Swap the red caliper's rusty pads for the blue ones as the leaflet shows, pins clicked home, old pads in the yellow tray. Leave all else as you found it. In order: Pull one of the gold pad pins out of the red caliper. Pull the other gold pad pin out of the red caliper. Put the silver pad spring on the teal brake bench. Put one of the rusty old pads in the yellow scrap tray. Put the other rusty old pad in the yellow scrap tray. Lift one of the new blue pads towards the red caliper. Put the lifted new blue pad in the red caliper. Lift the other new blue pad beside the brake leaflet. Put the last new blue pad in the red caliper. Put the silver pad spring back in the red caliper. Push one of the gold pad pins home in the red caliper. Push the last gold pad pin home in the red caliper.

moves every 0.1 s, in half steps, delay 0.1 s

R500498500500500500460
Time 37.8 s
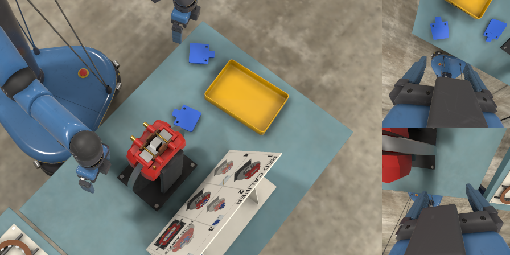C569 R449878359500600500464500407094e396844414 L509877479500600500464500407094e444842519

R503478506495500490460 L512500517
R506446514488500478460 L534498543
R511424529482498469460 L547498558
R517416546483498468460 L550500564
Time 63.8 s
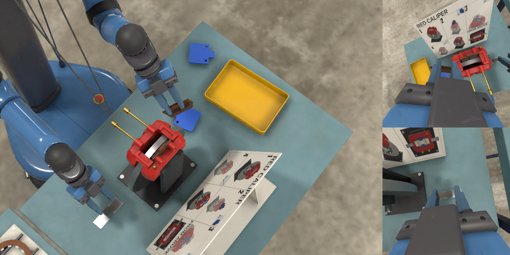C569 R454901342545582464437500422040e370852419 L505833392547578459412534466026e451842469

L536526529521528489500
L533530529522528488500
L533532529522528488500
L533536529524528489500
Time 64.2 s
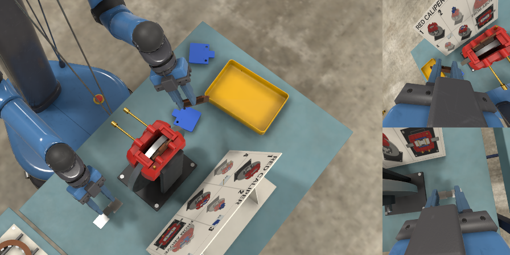C569 R454901342545582464437500422040e370852419 L513839398544581462411545492026e454843473

L535538530524528489500
L536542529521528489500
L536544529521528489500
L535548530522528488500
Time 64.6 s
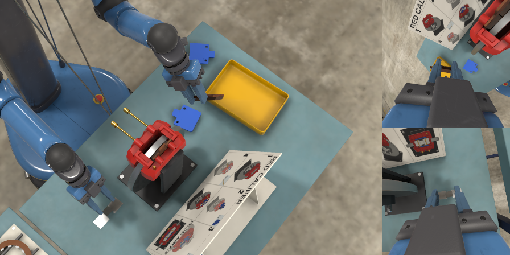C569 R454901342545582464437500422040e370852419 L521848404543584467416550519026e456844477

L535548530522526488500
L535548530522526488500
L536550529522528488500
L536552529524528489500
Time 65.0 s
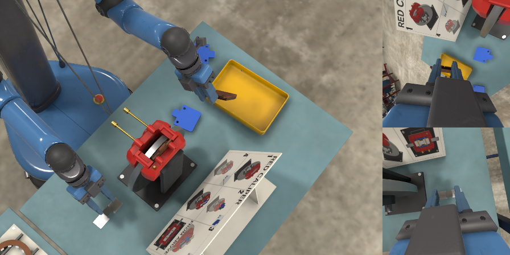C569 R454901342545582464437500422040e370852419 L529860411543586472427552545026e456845481

L536552529524528489500
L536552529522528488500
L536554529522528488500
L536554529522528488500
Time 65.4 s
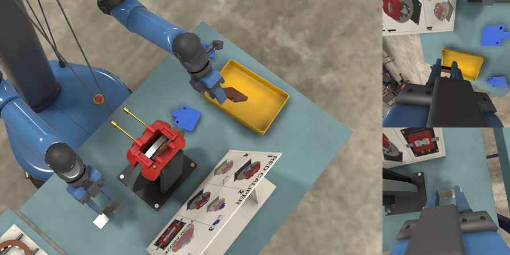C569 R454901342545582464437500422040e370852419 L537872417544587477443547568026e457846484

L535552527522528488500
L535552530522528488500
L536550529522528488500
L536550529522528488500
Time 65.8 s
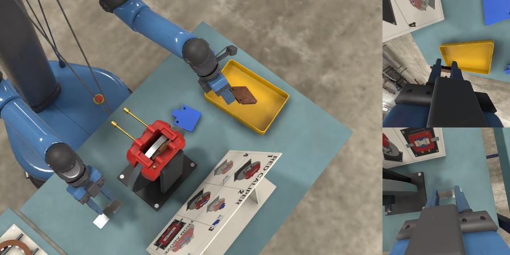C569 R454901342545582464437500422040e370852419 L545884423547587482464537585026e458846486

L538548527522528488500
L538546527522526488500
L538542527522526488500
L538542527522528488500
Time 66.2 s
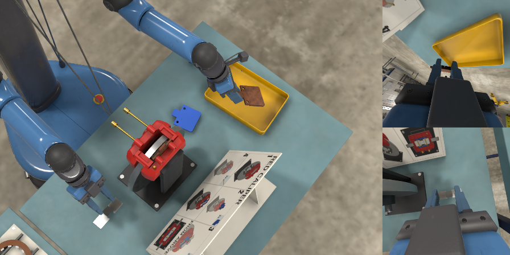C569 R454901342545582464437500422040e370852419 L554896429550586487486523596026e461845486

L536540526522528488500
L535536524519526488500
L529530522517522491500
L519518515511514494500
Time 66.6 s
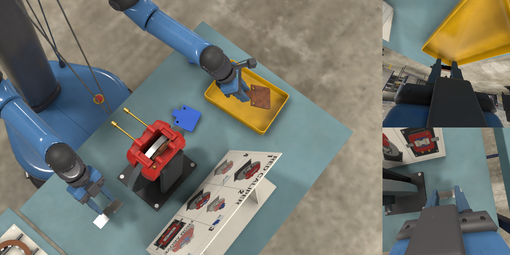C569 R454901342545582464437500422040e370852419 L562906435554584490508507599026e465844486

L510506507507508496500
L504500501
hold
hold
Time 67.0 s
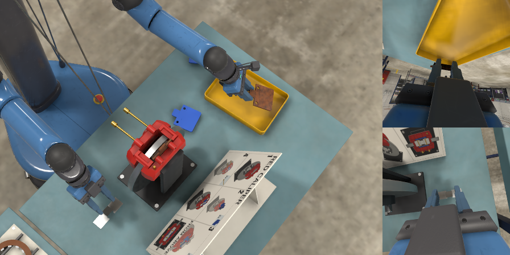C569 R454901342545582464437500422040e370852419 L565909437555583491515500599026e467843485

hold
L499498501500500497500
L500504500497502492500
L504514498495502482500
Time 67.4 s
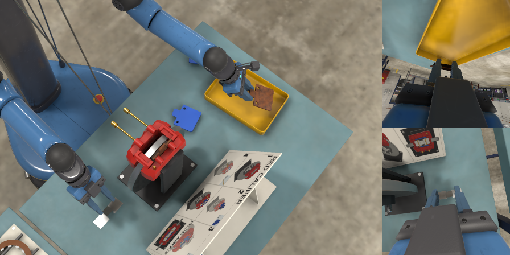C569 R454901342545582464437500422040e370852419 L565909437556582491515501599026e467843486

L506524500496502475500
L504530498495502473500
L500538497495502479500
L499546499
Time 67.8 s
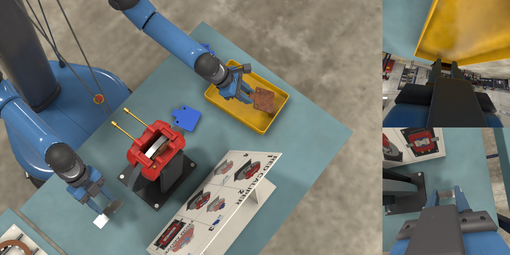C569 R454901342545582464437500422040e370852419 L566917437570570487517501598026e464844486

L499544499
L500530500
L500514500500500500518
L496508502
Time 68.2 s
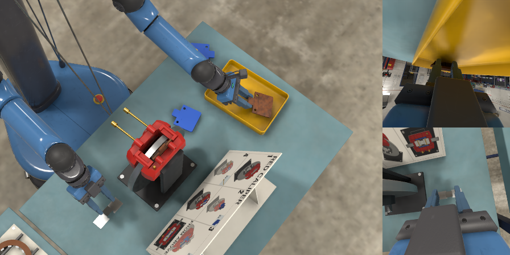C569 R454901342545582464437500422040e370852419 L566924437571569487518501598026e468842484

hold
hold
hold
hold
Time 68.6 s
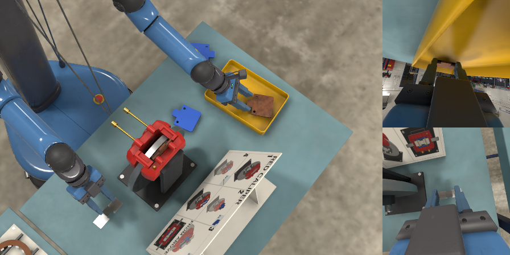C569 R454901342545582464437500422040e370852419 L566924437571569487518501598044e468842483

hold
hold
L500460500499498499500
L499420499497498500500
L486420489489492506500
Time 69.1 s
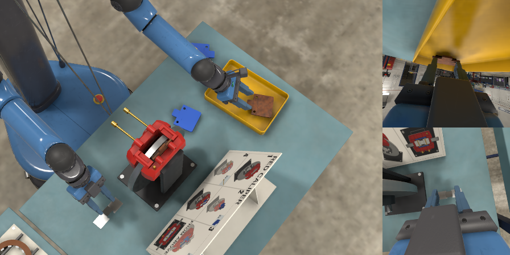C569 R454901342545582464437500422040e370852419 L566918437571569487517502599044e466843485

L471440478480482509500
L465456470475476512500
L465462467475476512500
L465462467475476512500
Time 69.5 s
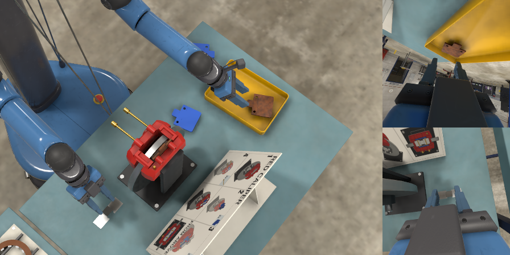C569 R453901342545582464437500422040e370852419 L560905432568572485503518598044e459846488

L467462468474476514500
L465460470474476514500
L465458470475476512500
L464456469475476512500
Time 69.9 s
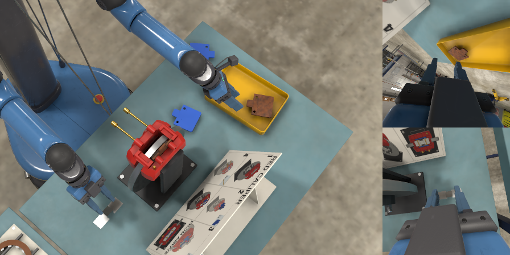C569 R454901342545582464437500422040e370852419 L552897425564575483482536592044e455847488

L467454468475476512500
L468454467472476512500
L467454468472478512500
L465454470475478512500
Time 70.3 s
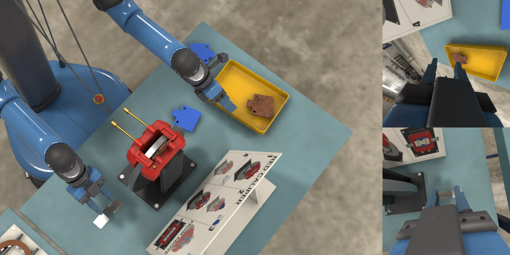C569 R454901342545582464437500422040e370852419 L544887418560577478463551577044e453848487

L467452468476476513500
L467452468474476514500
L465452467474476514500
L465454467475476512500
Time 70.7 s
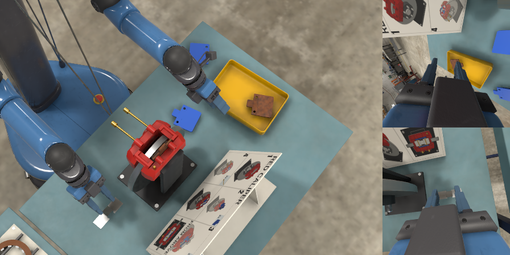C569 R454901342545582464437500422040e370852419 L537876411557578474445560558044e452848485

L468452467475476512500
L468456470475476512500
L467456468474476514500
L467456468474476514500
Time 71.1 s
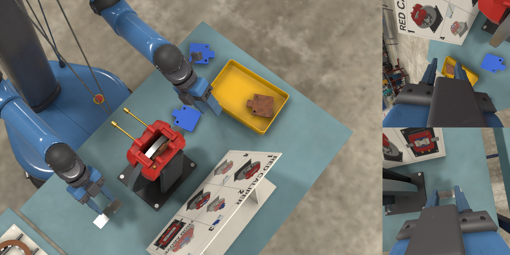C569 R454901342545582464437500422040e370852419 L528865403555577468429563530044e451847482

L467456468475478512500
L468460470475476512500
L468462470475476512500
L468464470475476512500
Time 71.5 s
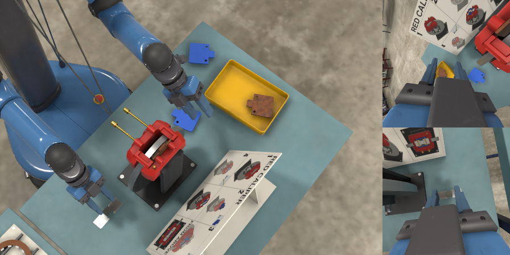C569 R454901342545582464437500422040e370852419 L521856396554575463420560504044e451846479

L468466470474476514500
L468470470474476514500
L469472471475476512500
L469476471475478512500
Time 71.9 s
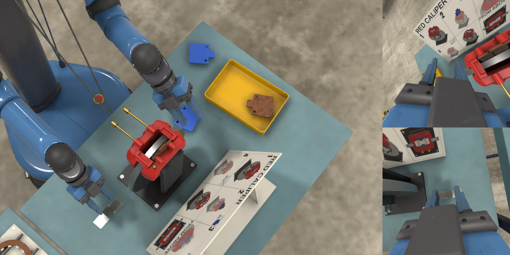C569 R454901342545582464437500422040e370852419 L515850390554573459416551481044e450845476

L469480471475476512500
L469484471475476512500
L469486471472476512500
L471490473472476512500
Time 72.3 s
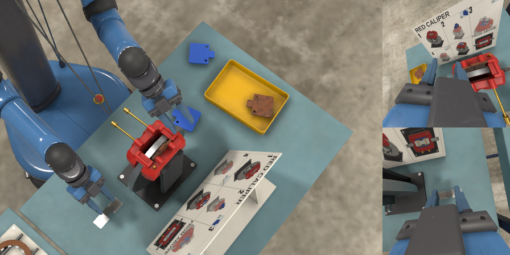C569 R454901342545582464437500422040e370852419 L508846383556570455418537457044e448844474

L471496473475476512500
L471502473475476512500
L471506473475476512500
L471512475475476512500
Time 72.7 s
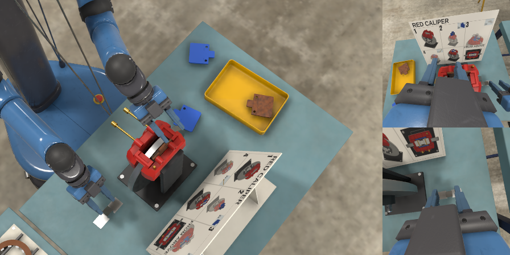C569 R454901342545582464437500422040e370852419 L501846377559565452427517434044e444844472

L472514474475476512500
L478530479479482511500
L487548488486490506500
L494550497494494503500
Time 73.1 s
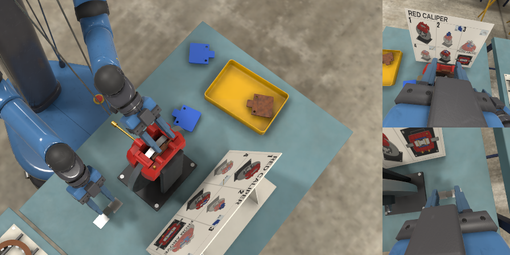C569 R454901342545582464437500422040e370852419 L497851372561562451436502423044e442845472

L497538500
L499520501
hold
L500500500
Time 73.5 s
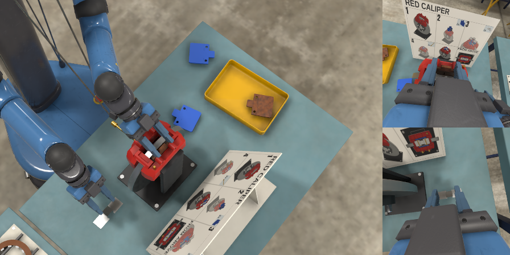C569 R454901342545582464437500422040e370852419 L496858372561562451437500422044e441846474

L500500500500500500460
L500498500500500500460
L500498500500500500460
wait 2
L500500500500502500467
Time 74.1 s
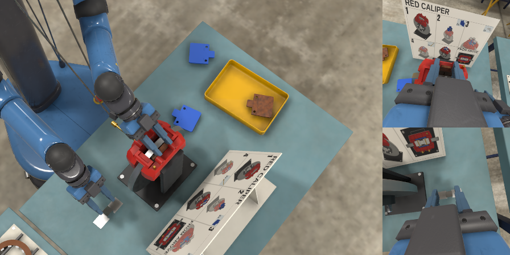C569 R454901342545582464437500422040e370852419 L496858372561562451437500422027e441846474

hold
hold
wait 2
L499472501
L499440501
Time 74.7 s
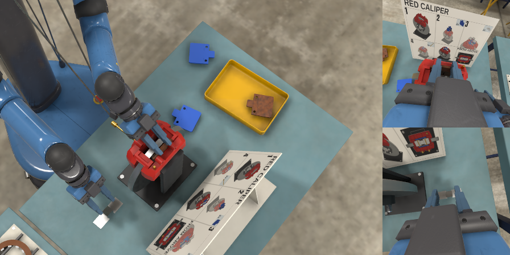C569 R454901342545582464437500422040e370852419 L496858372561562450436500423026e441846475

L500410500
L503400503501500499500
L513414518508508497500
L522440535517518497500
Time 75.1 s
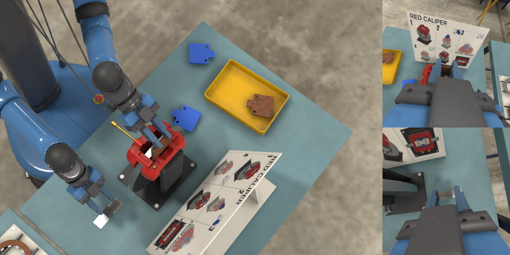C569 R454901342545582464437500422040e370852419 L496841372560563451436501423026e443843469

L531464546524524498500
L534480549524526498500
L534492549524526498500
L530502547527526498500
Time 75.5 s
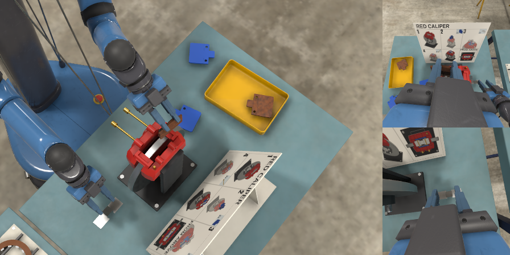C569 R454901342545582464437500422040e370852419 L502832381553570452425513436026e448841467

L528510546527524498500
L528516546525524496500
L528524546525526496500
L528532546527526498500
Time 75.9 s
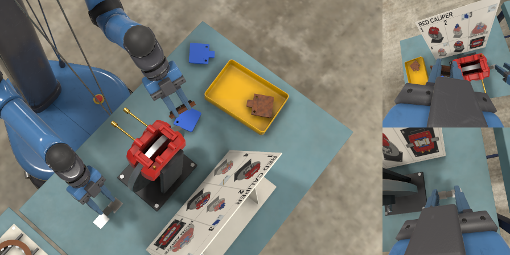C569 R454901342545582464437500422040e370852419 L510835392545579458413527458026e454842471

L527538544527526498500
L525542543527524498500
L525546543527524498500
L525550543527526498500
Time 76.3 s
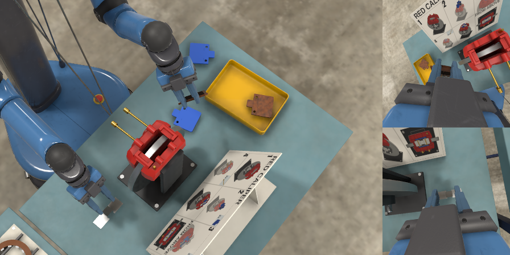C569 R454901342545582464437500422040e370852419 L516844402539586466408534482026e456843474

L525552543525526496500
L525556543525524496500
L524558542527524498500
L524560542527526498500
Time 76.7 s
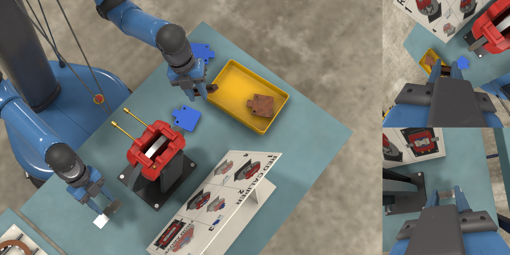C569 R454901342545582464437500422040e370852419 L521855410535590475407537504026e457844478

L524562542527526498500
L524564542525524496500
L525564540527524495500
L525564540528526496500
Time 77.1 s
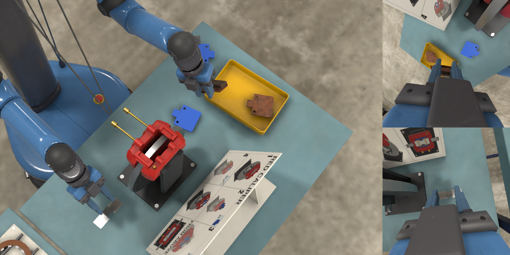C569 R454901342545582464437500422040e370852419 L526870419532594487411535529026e457845481

L524562542527526498500
L524562542525524496500
L527562542525524496500
L525560540527526498500
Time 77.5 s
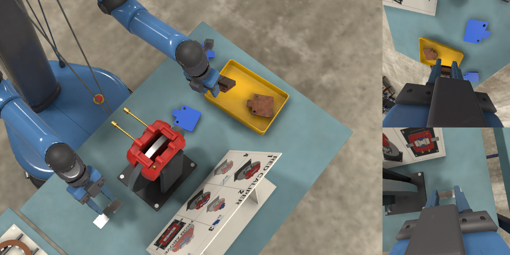C569 R454901342545582464437500422040e370852419 L533886430533594501421527555026e457846484

L525556540527526498500
L527554542527524495500
L528554540527524495500
L527550539525526496500
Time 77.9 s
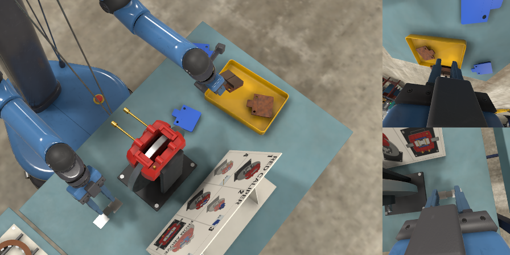C569 R454901342545582464437500422040e370852419 L538898437535593512432516572026e458846484

L524544536523524496500
L521538533520520497500
L515524522516514498500
L509510511508506497500
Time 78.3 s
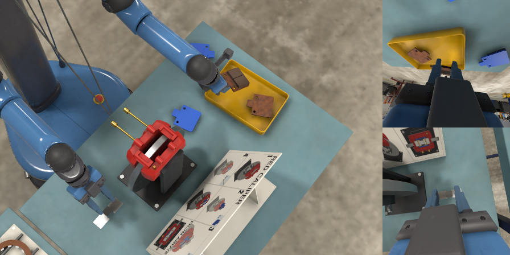C569 R454901342545582464437500422040e370852419 L544909446539589521447504585026e460845485

L502502504504502498500
hold
hold
L500498500500500497500
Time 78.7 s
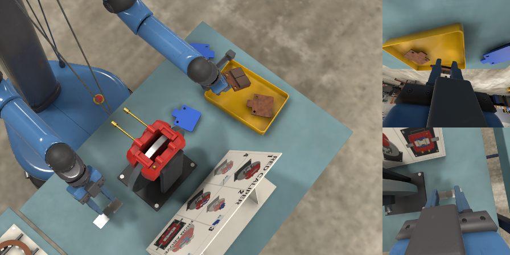C569 R454901342545582464437500422040e370852419 L545911447540588523450500586026e461845484

hold
hold
L501518501507498487500
L501540501512498476500
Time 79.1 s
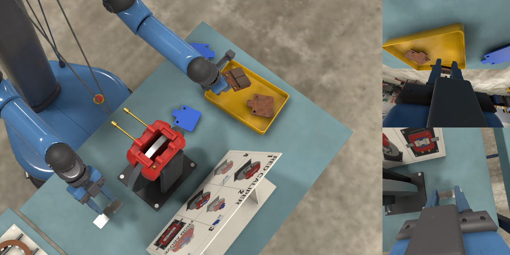C569 R454901342545582464437500422040e370852419 L545911447542588524449501586026e460845484

L500554500509498481500
L499556499
L499544499500500497500
L500526500501502499511
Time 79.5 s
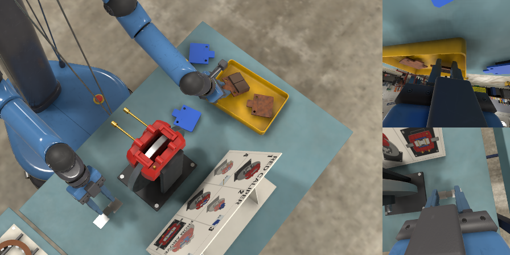C569 R454901342545582464437500422040e370852419 L545923447550581529448501586026e462843480

L499510501500500500500
hold
hold
L500500500
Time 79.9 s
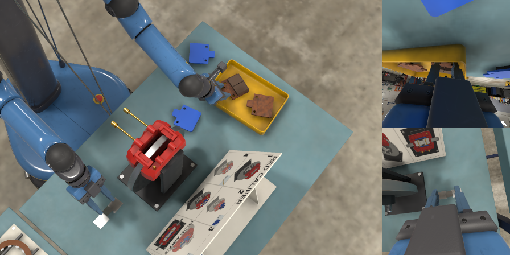C569 R454901342545582464437500422040e370852419 L545926447551581529449501586037e463842479

hold
hold
hold
L499456501499498499500
L497420506496492499540
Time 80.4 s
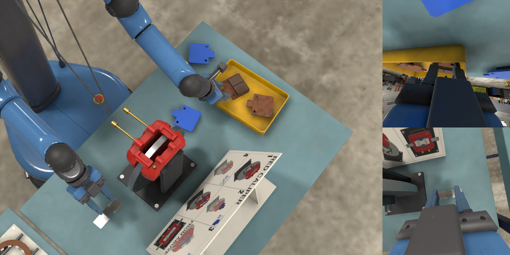C569 R454901342545582464437500422040e370852419 L545926447551581529449501586037e463842479

L492436514490482499540
L489470520486472498540
L487490523484468496540
L488496522483466495540
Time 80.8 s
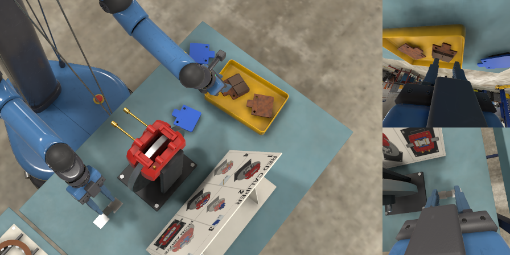C569 R453901342545582464437500422040e370852419 L544913450548583530438508578037e458846485

L488498522481466496540
L488498522483468498532
L485498522484468496500
L485500522483466495500
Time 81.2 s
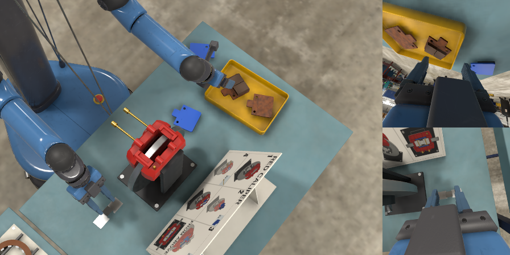C569 R454901342545582464437500422040e370852419 L541913455543585530420521556094e455848489

L489500520481466496500
L489500520483468498500
L489502520484468496500
L489502520483468495500
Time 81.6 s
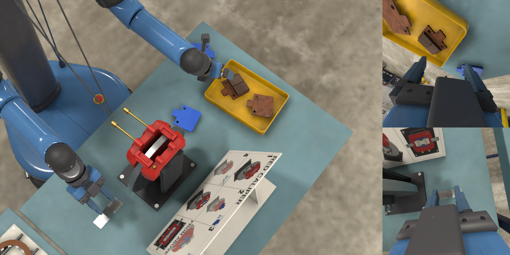C569 R454901342545582464437500422040e370852419 L538913459538588528410528533094e454848491

L488502519481468496500
L488502519483468498500
L491502519484466496500
L491504519483466495500
